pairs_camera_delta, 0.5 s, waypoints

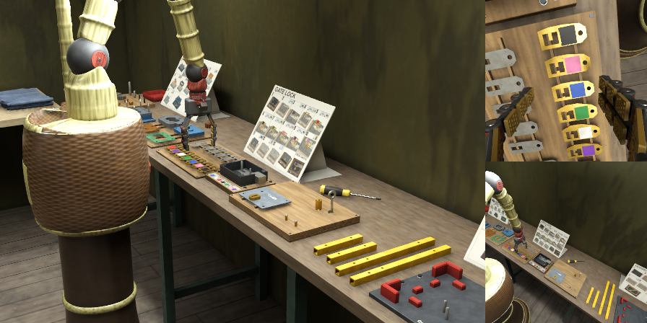R -162 -66 2363, 2 95 32, -93 13 -34, 93. Base. Camera 801, -1 -94 -33

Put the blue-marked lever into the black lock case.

position x=-21 y=+35 z=+37 rotation rx=+0.3 ry=-8.2 rz=-2.5 | base forward=+0 left=+0 turn_left=+0.0
